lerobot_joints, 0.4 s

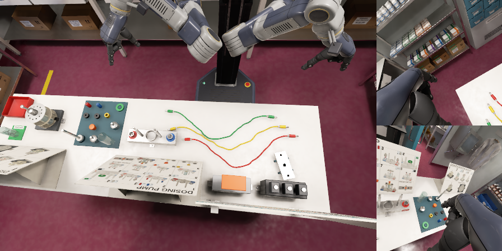R joints -17 106 41 102 -85 -108 -42, 391 -400 1227, 8 0 -100, 74 -67 6, 72, tips 15 -12 123, 15 106 124, 6 43 74, -10 40 66, -21 39 60. L joints -42 97 39 89 -118 -110 27, 416 272 1207, 6 -6 -100, 4 -100 7, 72, tips 15 12 123, 15 -106 124, 6 -43 74, -10 -40 66, -22 -39 59. Torso joints 550. Base. Camera 845 -60 1810, -32 -13 -94, -10 99 -10
{"right_j1.pos": -16.5, "right_j2.pos": 106.4, "right_j3.pos": 40.9, "right_j4.pos": 101.9, "right_j5.pos": -85.1, "right_j6.pos": -107.9, "right_j7.pos": -42.5, "right_grip.pos": 75, "right_thumb_x.pos": 15.1, "right_thumb_y.pos": -12.3, "right_thumb_z.pos": 123.0, "right_index_x.pos": 15.3, "right_index_y.pos": 105.5, "right_index_z.pos": 123.8, "right_middle_x.pos": 6.0, "right_middle_y.pos": 43.4, "right_middle_z.pos": 74.1, "right_ring_x.pos": -9.7, "right_ring_y.pos": 39.9, "right_ring_z.pos": 65.9, "right_little_x.pos": -21.1, "right_little_y.pos": 39.0, "right_little_z.pos": 59.5, "left_j1.pos": -42.1, "left_j2.pos": 97.3, "left_j3.pos": 39.3, "left_j4.pos": 89.5, "left_j5.pos": -118.2, "left_j6.pos": -109.9, "left_j7.pos": 27.2, "left_grip.pos": 75, "left_thumb_x.pos": 15.1, "left_thumb_y.pos": 12.3, "left_thumb_z.pos": 123.0, "left_index_x.pos": 15.3, "left_index_y.pos": -105.6, "left_index_z.pos": 123.7, "left_middle_x.pos": 6.0, "left_middle_y.pos": -43.4, "left_middle_z.pos": 74.1, "left_ring_x.pos": -9.8, "left_ring_y.pos": -39.9, "left_ring_z.pos": 65.9, "left_little_x.pos": -21.6, "left_little_y.pos": -38.6, "left_little_z.pos": 59.3, "t1.pos": 549.7, "forward.pos": 0.0, "left.pos": 0.0, "turn_left.pos": 0.0}

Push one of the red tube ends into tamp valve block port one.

{"right_j1.pos": -15.1, "right_j2.pos": 107.2, "right_j3.pos": 41.8, "right_j4.pos": 102.0, "right_j5.pos": -84.9, "right_j6.pos": -107.9, "right_j7.pos": -43.9, "right_grip.pos": 75, "right_thumb_x.pos": 14.9, "right_thumb_y.pos": -12.0, "right_thumb_z.pos": 123.1, "right_index_x.pos": 15.4, "right_index_y.pos": 105.7, "right_index_z.pos": 124.1, "right_middle_x.pos": 5.9, "right_middle_y.pos": 43.2, "right_middle_z.pos": 74.6, "right_ring_x.pos": -9.8, "right_ring_y.pos": 40.1, "right_ring_z.pos": 65.9, "right_little_x.pos": -20.7, "right_little_y.pos": 38.7, "right_little_z.pos": 60.2, "left_j1.pos": -43.4, "left_j2.pos": 97.2, "left_j3.pos": 38.1, "left_j4.pos": 89.9, "left_j5.pos": -119.1, "left_j6.pos": -110.6, "left_j7.pos": 27.2, "left_grip.pos": 75, "left_thumb_x.pos": 15.0, "left_thumb_y.pos": 12.0, "left_thumb_z.pos": 123.1, "left_index_x.pos": 15.4, "left_index_y.pos": -105.7, "left_index_z.pos": 124.0, "left_middle_x.pos": 6.0, "left_middle_y.pos": -43.1, "left_middle_z.pos": 74.5, "left_ring_x.pos": -9.8, "left_ring_y.pos": -40.2, "left_ring_z.pos": 65.9, "left_little_x.pos": -21.4, "left_little_y.pos": -38.6, "left_little_z.pos": 59.9, "t1.pos": 549.7, "forward.pos": 18.3, "left.pos": 35.5, "turn_left.pos": 1.0}
